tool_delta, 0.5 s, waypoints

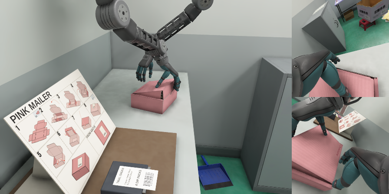R 11 443 1294, 0 100 1, -53 1 -85, 63, tips 15 7 125, 21 83 125, 4 88 125, -13 89 122. L 123 446 1146, -21 98 -6, -94 -22 -28, 96, tips 14 15 122, 21 -106 124, 4 -107 125, -14 -101 123. Base. Camera 1358, 1 40 92, 100 -1 0

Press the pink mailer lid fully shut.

R523424476502500502461t500519500i500479500m500477500r500477500 L503494510522500500500t501495502i500501500m500500500r502495498 B500500500
